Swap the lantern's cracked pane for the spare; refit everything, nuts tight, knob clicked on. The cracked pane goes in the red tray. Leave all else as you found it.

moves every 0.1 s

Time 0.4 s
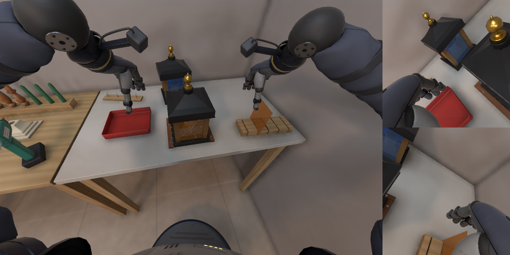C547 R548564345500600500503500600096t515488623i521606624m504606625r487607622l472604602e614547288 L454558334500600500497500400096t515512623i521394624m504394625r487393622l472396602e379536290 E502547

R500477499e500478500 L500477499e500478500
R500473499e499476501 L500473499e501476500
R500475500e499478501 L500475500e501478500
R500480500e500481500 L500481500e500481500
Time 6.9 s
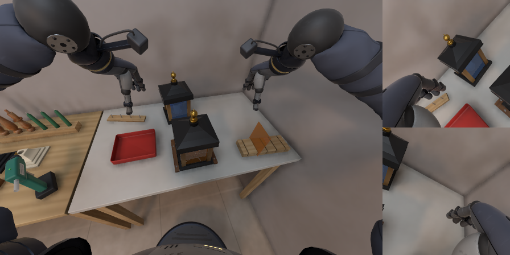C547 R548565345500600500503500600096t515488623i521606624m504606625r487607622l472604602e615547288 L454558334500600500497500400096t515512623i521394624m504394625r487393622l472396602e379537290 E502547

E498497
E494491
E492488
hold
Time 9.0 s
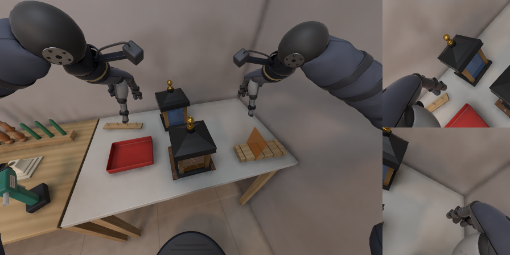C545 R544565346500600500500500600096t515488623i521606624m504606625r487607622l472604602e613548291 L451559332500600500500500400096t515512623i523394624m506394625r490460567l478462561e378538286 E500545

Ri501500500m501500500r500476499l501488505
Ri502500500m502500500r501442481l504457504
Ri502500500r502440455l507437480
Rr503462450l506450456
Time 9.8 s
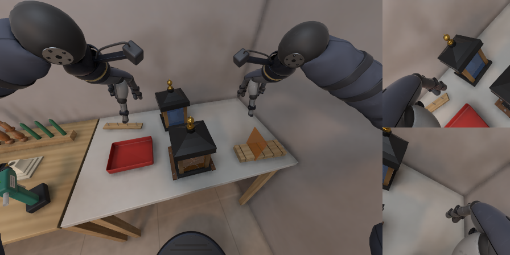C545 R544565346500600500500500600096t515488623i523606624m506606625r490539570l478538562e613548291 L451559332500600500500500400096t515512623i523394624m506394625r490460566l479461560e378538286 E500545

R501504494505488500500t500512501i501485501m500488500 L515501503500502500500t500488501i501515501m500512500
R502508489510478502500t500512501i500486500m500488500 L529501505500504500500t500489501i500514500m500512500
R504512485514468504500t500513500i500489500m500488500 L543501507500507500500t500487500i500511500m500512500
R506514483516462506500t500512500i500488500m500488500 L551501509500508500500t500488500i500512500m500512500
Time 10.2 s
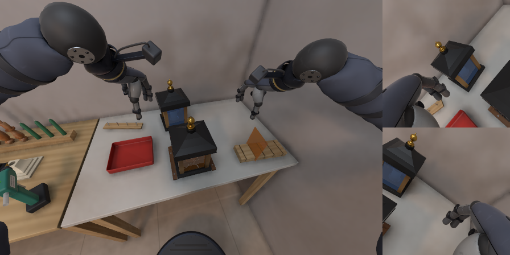C545 R545568343496599512471487595074t515501624i524589625m506593625r490540566l478539560e622554281 L462560334500600500494500400075t515499624i524411625m506407625r490460566l479461560e386536294 E500545

R506514483516462508500t500513500i500487500m500488500 L550502509500508500500t500488500i500513500m500512500
R504513484514464510500t500513500i500488500m500488500 L547502509501508500500t500488500i500511500m500512500e535493523
R503511487511468511500t500511500i500488500m500488500 L547502509501508500500t500490500i500505500m500510500e536493521
R503509491508474510500t500510500i500488500m500488500 L548502509501508500500t500497500i500502500m500505500e539495520
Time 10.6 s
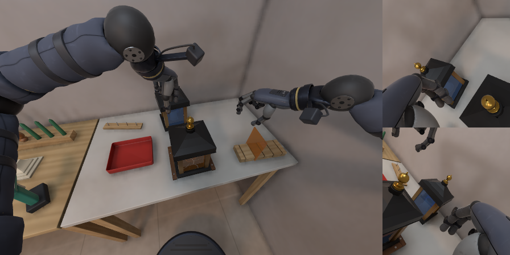C545 R545574337474594524431465564043t515517624i524573625m506577625r490540566l478539560e632559259 L483561338499600500482500402046t515484624i524425625m506422625r490460566l479461560e401533305 E500545

R503505496505485507500t500509500i500488500m500488500 L543502508500507499500t500497500i500501500m500503500e535497516
Rt500509500i500495500m500488500 L535502507500505499500i500502500m500502500
Rt500510500i500495500m500495500 L519501504t501484498i499509499m500508498r500499498l500500498
R498500499500500500500t500504500m500495500 L506500501501501500500t500496500i500502500m500502500r500499500l500500499
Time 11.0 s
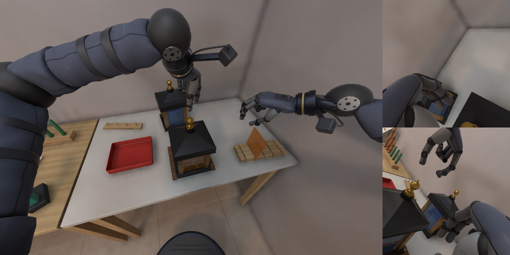C545 R546575336465591524426458552020t515528625i524563626m506563626r490540566l478539560e632559255 L498561341499600500475500403036t515479624i524428625m506427625r490460566l479461560e413533310 E500545

Rt500504500 Lt500502500i500498500m501498500
Rt500503499i499498499m500498499 Lr500500501l500500501
R500501500t500502500i500499500m500499500
R491505500502501503500t500508498i499496499m500495499l501500499 L499504499i500499500
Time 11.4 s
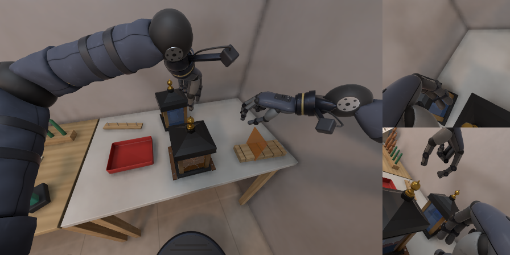C545 R546575336465591525426458552013t515532624i523560625m506561625r490540566l478539560e633560255 L498561341499600500474500403040t515481624i524426625m507426625r490459566l478461560e413533310 E500545

R480510499504501506500t502519493i499491497m500490496r500500497l501501498 L497508498
R468515498506502508500t500500501i500501500m501500500r500500501l501500500 L496510498500500499500
R461519497507504510500t499494502r500500501l500500501 L496510499
R460519496508503510500 L497510499
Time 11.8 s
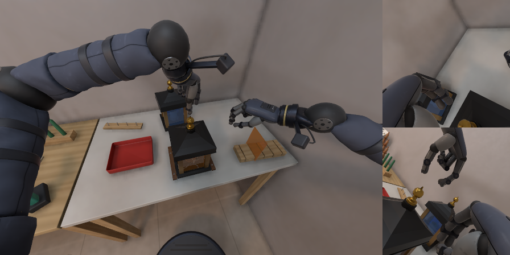C545 R533581335457584533433446551006t515537624i523558625m507558624r490540566l479539559e632563258 L497565340500600500474501403040t515481624i524426625m507425625r490459566l478461560e411535310 E500545

R463517496508502509500m500502501 L498509499
R466517497507502509500e488539514 L498508498
R467518498507503509500 L497509498
R471518499506503507500 L497508499
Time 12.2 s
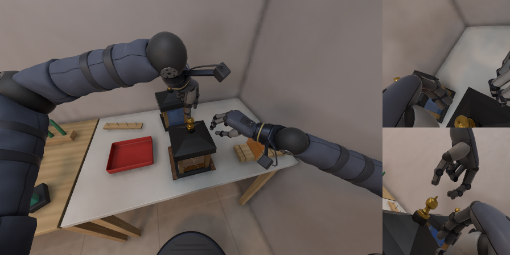C545 R520587334448575541442434547011t515534624i523560625m507560625r490540566l479539560e626579264 L496568340500600500474501403040t515481624i524426625m507425625r490459566l478461560e410537310 E500545

R480516501
R489514502
R496512502 L500500499
R499509500
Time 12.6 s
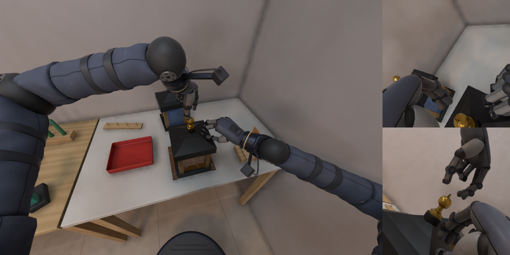C545 R512594335446571545446429546011t514534624i523560625m507560625r490540566l479539560e621590265 L496570339500600500474501403040t515481624i524426625m507425625r490459566l478461560e409538310 E500545

L500500500
R499503500500500500500t501497501
R499502501t501495502
hold
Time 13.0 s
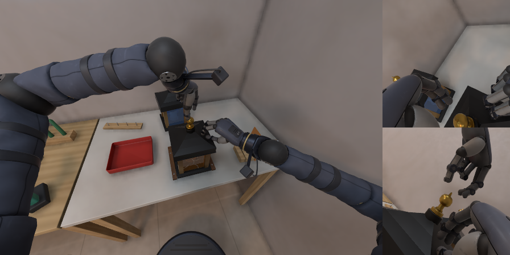C545 R512595335446571546446429545008t514537624i523560625m507560625r490540566l479539560e621591265 L496570339500600500474501403040t515481624i524426625m507425625r490459566l478461560e409538310 E500545

Rt502494502 L500503500
Rt502493502 L500512500499500500500
Rt502492502 L500519501
L500521501
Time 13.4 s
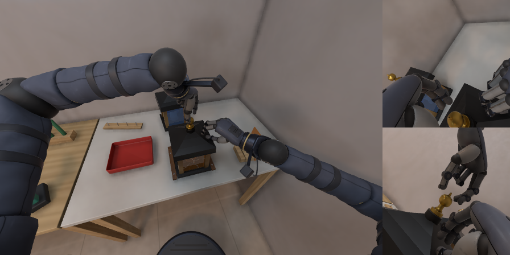C545 R512595335446570546446429545008t515537624i523560625m507560625r490540566l479539560e621591265 L496575340500600500474500403040t515481624i524426625m507425625r490459566l478461560e409540310 E500545

Rt502491502 L499521501
L499521500
Rt502490502 L500517500e498505500
Rt502490502 L500510500e499502500
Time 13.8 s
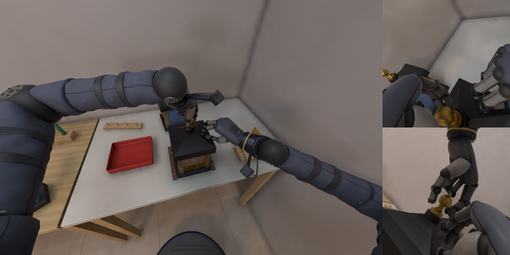C545 R512595335446570546446429545009t515536624i523560625m507560625r490540566l479539560e621590265 L496583339500600500474500403040t515481624i524426625m507425625r490459566l478461560e409544311 E500545

Rt502489502
hold
Rt502489502 Lt500495500i500505500m500505500
Rt502489502
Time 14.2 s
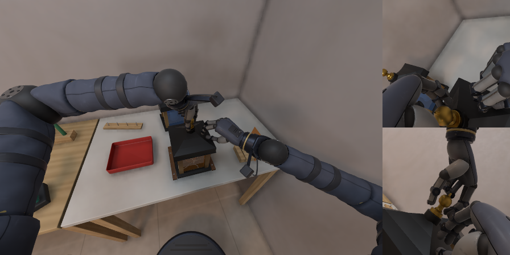C545 R512595335446570546446429545010t515535624i523560625m507560625r490540566l479539560e621590265 L496584339500600500474500403038t515480624i524427625m507426625r490459566l478461560e408545311 E500545

Rt502488502
Lt500496500i500505500m500505500
Rt502488502
Rt502488502 Lt500497500i500505500m500505500
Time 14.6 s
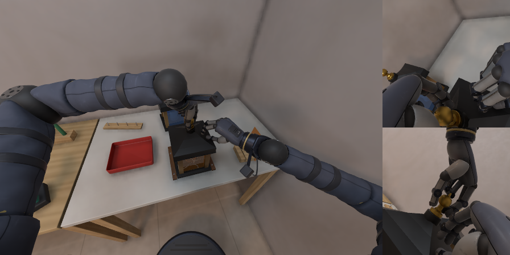C545 R512595335446570546446429545011t515534624i523560625m507560625r490540566l479539560e621590265 L496584339500600500474500403025t515474624i524434625m507433625r490459566l478461560e408545311 E500545

Lt500496500i500505500m500505500
Li500505500m500505500
Lt499496500i500505500m500505500
Rt502488503 Lt499496500i500505500m500505500
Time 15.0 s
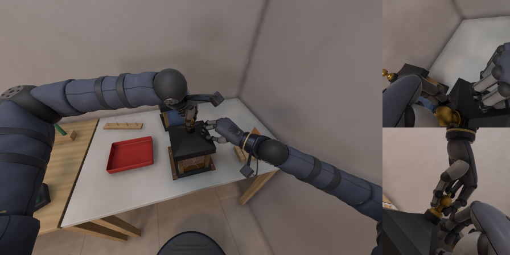C545 R512595335446570546446429545011t515534624i523560625m507560625r490540566l479539560e621590265 L496584339500600500474500403015t515470624i524440625m507440625r490459566l478461560e408545311 E500545

Lt500496500i500505500m500505500
Rt503488503 Lt500496500
Lt501494499i499503499m499502499
Rt503488502 Lt503474490i497512495m499512494r500500498l501500498
Lt506458477i496520490m498520488r500500497
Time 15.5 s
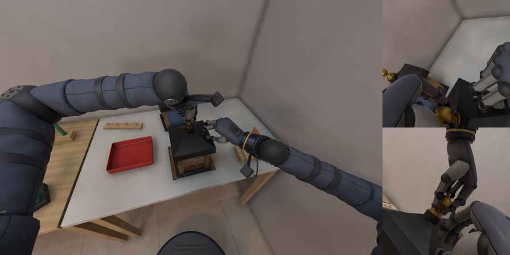C545 R512594335446570546446429545011t515534624i523560625m507560625r490540566l479539560e621590265 L496584339500600500474500403008t515466624i523445625m507442625r490459565l479461559e408545311 E500545

Lt507454471i496522488m498523485l501500497
Lt506458475i497520490m498522486r500500497l501500497
Lt507455471i497521489m498525485r500500497
Lm498526484r500500497l500500498
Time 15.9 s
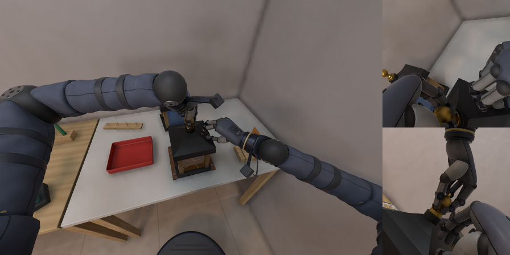C545 R512594335446570546446429545011t515534624i523560625m507560625r490540566l479539560e621590265 L496584339500600501474501403006t515465623i522446624m506441625r490460561l479461555e408545311 E500545

Lr500500497l500500498
Ll500500498
L499497502t507456473i497520490m498525485r500499497l500499498
Rt503488502 L499493502
L499489502t506457473r500499498l500499498
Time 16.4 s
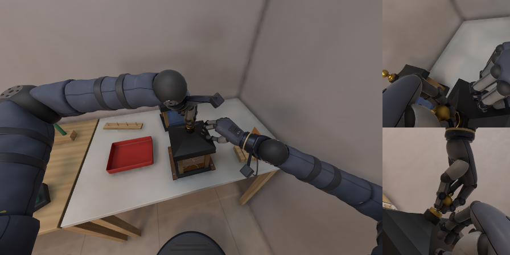C545 R512594335446570546446429545012t515533624i523560625m507560625r490540566l479539560e621590265 L496583339500600501474501403002t516462622i522446624m507443625r490459558l479460553e408544310 E500545

L499486502t505461476i496521490m498525485r500499498
L499482501t502474488i498513495m499516492r500499499
L499478501t500495498i499502499m500503498r500500501l500500501
Rt502488502 L500478500t500500499i499497500m499498499
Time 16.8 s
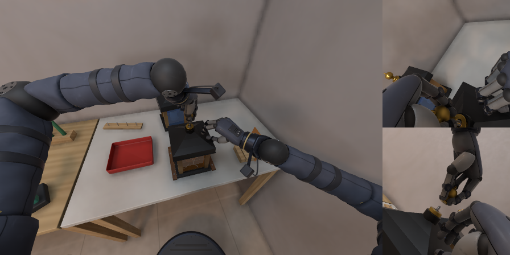C545 R512595335446570546446429545013t515532625i523560625m507560625r490540566l479539560e621590265 L496577340500600500474501403004t515464623i523448623m508442625r490458557l478460552e409542310 E500545

Lt501499499m498499499
Lm499500500
Lt500501501i501495502m499500500r500501504l501501504
Rt502490502 Lt499495499i500499500m499504498r500501507l501501506
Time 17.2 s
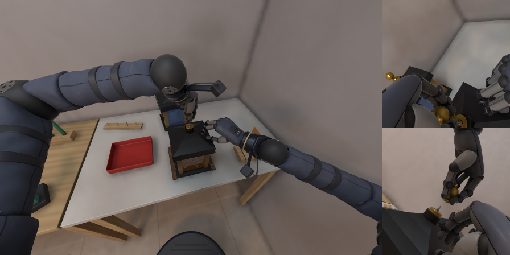C545 R512595335446570546446429545013t515532625i523560625m507560625r490540566l479539560e621590265 L496577340500600500474500403008t516465623i523443625m506440625r490459560l479460555e409541310 E500545

L499499505t501485495i499505498m499509496r500500504l501500503
L496497520t501482494i499508497m500510496r499499498l500499498
R499499500t502491501 L490497530t500493498i500502500m500506498r500500497l500500498
R499485500 L478500526t499493498m500507497r500500497l500500498
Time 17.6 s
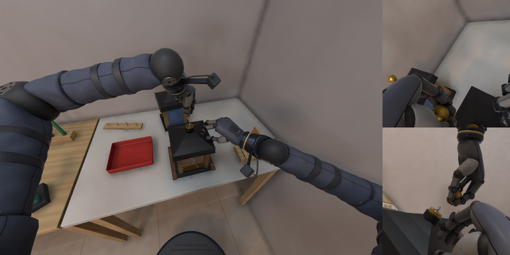C545 R512594335446571546446429545016t516529625i523560625m507560625r490540566l479539560e621590265 L493576348500600499474499403004t516462623i523445624m506440625r490459561l479460555e408542310 E500545

R498473501499501499500t502485500i500507500m500507500 L466502514m500506497r500499497l500499498e472503487
R494467501497504496500t500487499i500516500m500515500 L456502498t499495499i499500500m500505498r500499497
R490470501493508493500t499490499i500518500m500518500 L452503486501501500500t499497499i500499500m500504498r500499497l500499498
R487475502489512490500t498496499 L454508480t499499500i500498501m500503499l500499498
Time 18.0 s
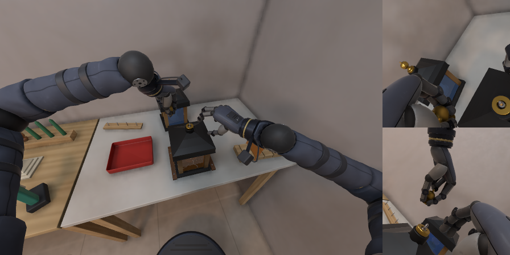C545 R510581336455577544445437555047t516514625i523576625m507576626r490540566l479539560e618586274 L475578347500600500474500404005t516463623i523445624m506440625r490458557l478459552e394545302 E500545

R485481504487514488500 L461516480t499499500i501498501r499499499l500500499
R484487505485515487500 L469526480t499500500i501497501m500502499r499500501
R485492505484515487500 L477536480t499500500i500499500r500500502l501501502
R485496505484515488500 L486544480r500501503e482518481
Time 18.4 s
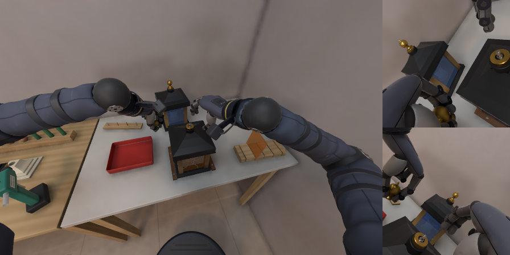C545 R504577337478592532450461578050t515514624i523579625m507579625r490540566l479539560e601580296 L463590338500600500474500404008t515464624i523442625m506440625r490458558l478459553e380551291 E500545

R485499505484515489500 L491550480t499500500l501501502e487518485
R486501505483515491500 L494553480i500499500r500501502l500501502
R486502506483515492500 L494554480t500498499i500501500r500500502
R485503506482515492500e463474520 L495553480t500497499m500503499
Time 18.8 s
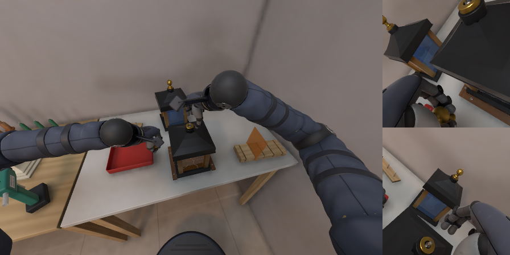C545 R498578339495599511466488593050t515514624i523579625m507579625r490540566l479539560e582572310 L460613329500600500474500404008t515465624i523442625m506440625r490459561l478460555e375561285 E500545

R488503505485512494500e476471513 L495553480
R494501502492507497500 L494554480
L495550481r500500499
L497542484
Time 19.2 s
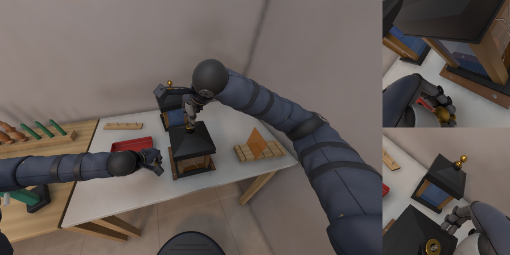C545 R496579339500600500474500597050t515514624i523579625m507579625r490540566l479539560e576565314 L458635321500600500473500404008t515464624i523443625m507440625r490459561l478460555e373572279 E500545

L497530489
L498515495
hold
L500499500t500498500m500502499
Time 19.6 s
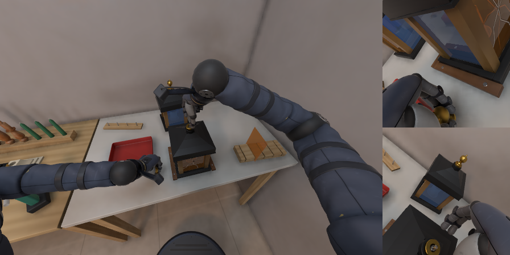C545 R496579339500600500474500597050t515514624i523579625m507579625r490540566l479539560e576565313 L457641319500600500473500404008t515464624i523443625m507440625r490459561l478460555e373576277 E500545

Lt500499500r500500501
Ll501500501
R500501500 Li500499500m500501500
R499510501e504499499 L500503500t500499500r500500501
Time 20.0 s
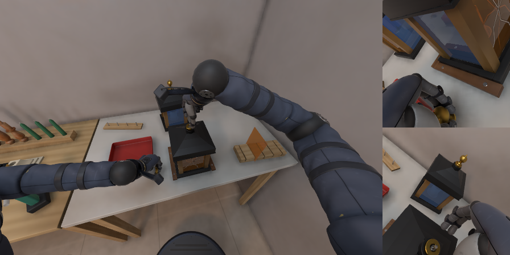C545 R496579339500600500474500597050t515514624i523579625m507579625r490540566l479539560e576565313 L457641319500600500473500404009t515465624i523443625m507440626r490459562l479460556e373576277 E500545

R498521501e507499498 L500507500t501500500r500500502l500500501
R499526500e508504497 L500508500
R500525500 L501507500l500500501
R500517500 L501504499t499500500r500501501
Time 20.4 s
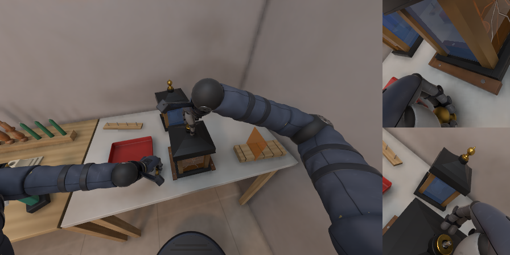C545 R495589340500600500474500597050t515514624i523579625m507579625r490540566l479539560e579566312 L457644319500600500474500404009t516466624i523442625m507440626r490459563l479460557e373577277 E500545

Ll500500501
R500501499
Rt500504500i500498500m500497500
Rt500512500i500489500m500489500 Lm500501500
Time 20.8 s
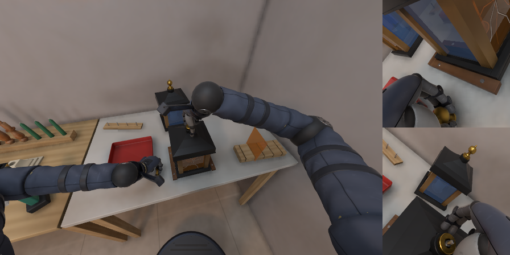C545 R495590340500600500474500597047t515516624i523578625m507578626r490540566l479539560e579567312 L457644319500600500474500404010t515466624i523442625m507440626r490460564l478460558e373577277 E500545

Rt500511499i500496500m500495499r500500499l500500499 Lt500501500m500499500
Rt500501500m500498500r500501500l501500500 Lt500502500i500498500m500498500l500500499
Ri500496500m500496500r500501500 Lt500504500i500496500m500496500
Rt502519495i499489498m499489497r500500499l500500499 Lt500504500i500495500m500495500
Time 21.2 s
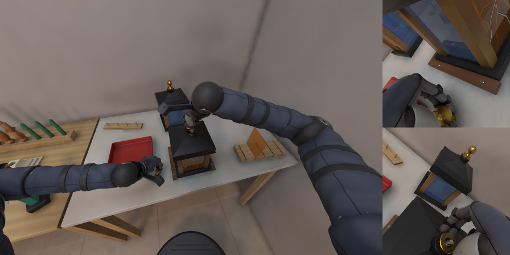C545 R495590340500600500474500597036t515520624i524571625m507571625r490541566l479539559e579567312 L457644319500600500474500404015t515469624i523439625m507437626r490460564l478460557e373577277 E500545

Rt504539485i498479494m499480492r500500497l500500497 Lt500509500i500490500m500491499r500500501l501500501
Rt506551474i497475491m499476488 Lt500508500
Rt507549475r500500497l501501497 L500500500t500505500r500500502l500500502
Rt507549475i497475491m499475489r500500497
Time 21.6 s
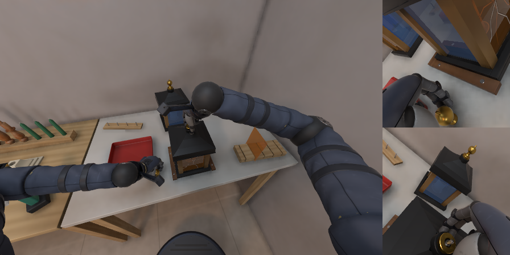C545 R495590340500600501474499597029t514525624i523569625m507569624r490540562l479540556e579567312 L457644319500600500474500404031t515476624i523430625m507429625r490460565l478461559e373577277 E500545

Rt507547477i497476492m498476490l501501498 Ll500500501
Rt506541482i498479493m497480492r500500497l500500498
Rt505535487i498484495m496484494l500500498
Rt504527492i499488497m499488496r500501497l500500498
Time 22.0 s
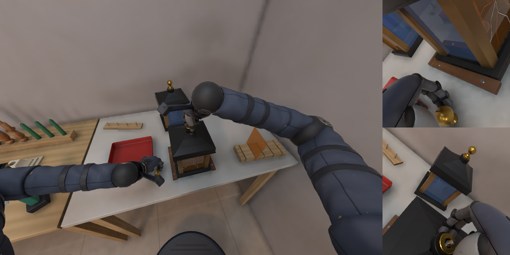C545 R495590340500600501474499597029t514524624i523569625m506568625r490540559l479540553e579567312 L457644319500600500474500404032t515477624i523430625m507429625r490460566l478461559e373577277 E500545

Rt503519495i499492498m500492497r500501497l500501498
Rt503511498i500495499m500495499l500501498
Rt502508498i499497499m500497499r500501498
Rt502512498i499495499m500495499l500501499
Rt503521495i499490498m500491497r499501500 Lt500503500i501497500m500497500
Rt504533488i498484495m499485494l500500501
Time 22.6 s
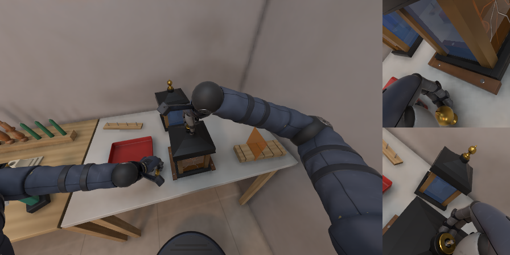C545 R495590340500600500474500597031t515523624i524569625m506569625r490542556l478542551e579567312 L457644319500600500474500404033t515477624i523430625m507429625r490460566l478461559e373577277 E500545

Rt505539484i498481493m499481492l500500501 L500499500
Rt505537485i498482494m499482493
Ri498481494m499481493r500501499l500500499 Lt500503500i500497500m500498500
Rt506534487i497483495m499483494 L500499500
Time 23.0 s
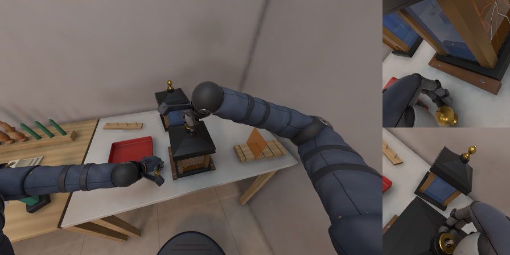C545 R495590340500600501474499597029t514524624i524568625m506568625r490543556l478542551e579567312 L457644319500600500474500404040t515480624i524426625m507425625r490460566l478461559e373577277 E500545

Rt505531489i497485496m500485495 L500497500
Rt505526492i498487497m500488496 L498494502
Rt504521494i499490497m500490497 L496492503
Rt504517496i499491498m500492498 L496486503e496488500
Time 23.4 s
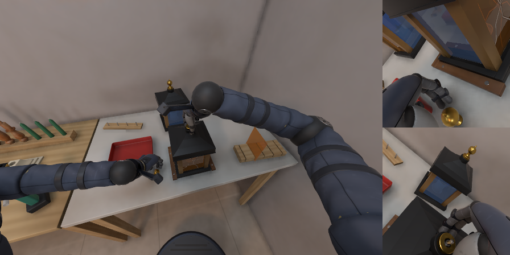C545 R495590340500600501474499597030t514524624i524569625m506569625r490543556l478542551e579567312 L456641320500600500474500404042t515482624i524425625m507425625r490460566l478461559e372576277 E500545

Rt503514497i499493498m500493498 L497478502
Rt503515496i499492498 L499472501
Rt503519496i499491498m500491498 L500470500
Rt504525493i498487497m500488496 L500478500
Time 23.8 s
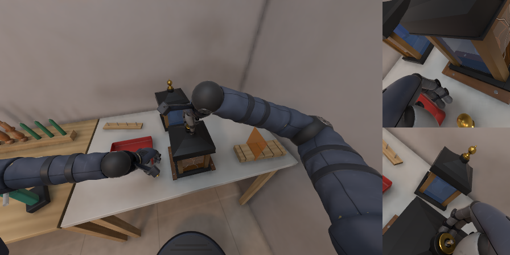C545 R495590340500600500474500597031t515523624i524569625m506569625r490543556l478542551e579567312 L455631321500600500474500404042t515482624i524425625m507425625r490460566l478461559e371570277 E500545

Rt505531490i498484496m500485495
Rt505530490i498485496
Rt504528491i498486496m499487495
Rt504524493i498488497m499489496
R500495500t504521494i498490497m499490497
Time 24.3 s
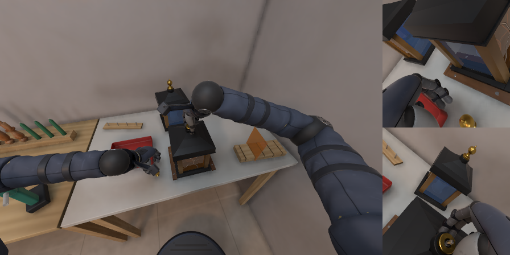C545 R495590340500600500474500597030t514524624i523569625m506568625r490543556l478542551e579567312 L455629321500600500474500404042t515482624i524425625m507425625r490460566l478461559e371569277 E500545

R500487500t504519495i499491497m500491497
R500476500t504518496i499491498m500492498
R500468500t503517496
R499463500t501519495e494476504
